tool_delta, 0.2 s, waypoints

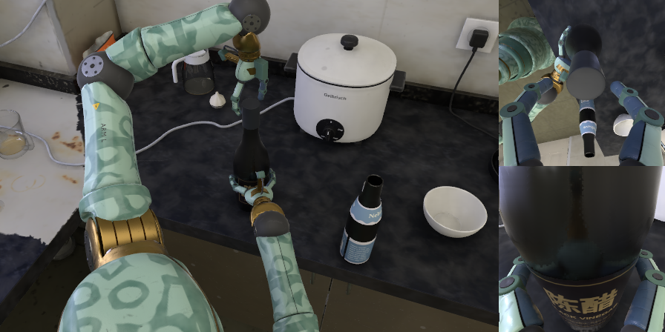R -2 677 651, -21 17 96, 98 0 21, 74, tips 0 -42 96, 0 42 96. L -4 482 648, 0 100 0, 67 0 74, 50, tips 0 31 97, 0 -30 97. Camera 763, -1 71 71, 100 1 0

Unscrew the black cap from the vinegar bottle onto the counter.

R500501499500500500482t500533499i500448488 L499500525500500500487t500497500i500512500
